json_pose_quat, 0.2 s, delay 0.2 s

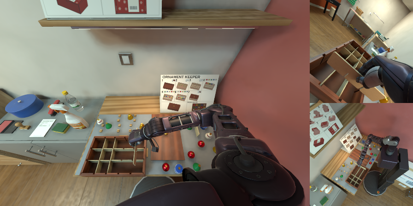R 331 4 140, 3 9 -100, 32 94 9, 0, tips 13 35 103, 20 44 105, 5 44 105, -9 36 47, -19 36 42. Base. Head -20 50. Camera 123 -29 704, 60 -22 -77, -34 -94 0
{"arm": {"position": [0.331, 0.004, 0.140], "rotation": [0.006, 0.163, 0.985, 0.047], "gripper": 0.000, "thumb": [0.013, 0.035, 0.103], "index": [0.020, 0.044, 0.105], "middle": [0.005, 0.044, 0.105], "ring": [-0.009, 0.036, 0.047], "little": [-0.019, 0.036, 0.042]}, "base": [0.000, 0.000, 0.000], "head": [-0.350, 0.874]}

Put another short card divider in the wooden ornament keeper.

{"arm": {"position": [0.328, 0.087, 0.136], "rotation": [0.009, 0.171, 0.984, 0.050], "thumb": [0.018, 0.070, 0.080], "index": [0.015, 0.025, 0.094], "middle": [0.003, 0.025, 0.093], "ring": [-0.009, 0.036, 0.046], "little": [-0.018, 0.036, 0.042]}}
